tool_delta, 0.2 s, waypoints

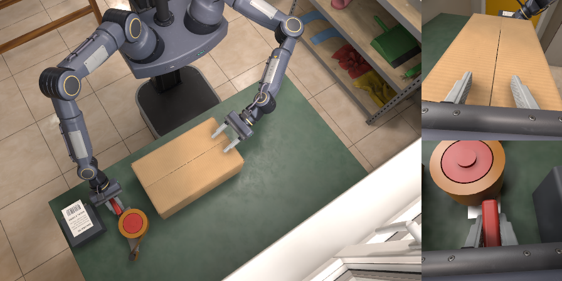R -331 1274 192, 33 79 -52, -84 0 -54, 22. L 65 1138 421, -72 40 -57, -62 0 79, 62. Base. Camera 2074, 2 94 35, 100 -3 0

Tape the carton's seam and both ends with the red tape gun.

R514501483500500500479 L496500502500499500500 B500500500
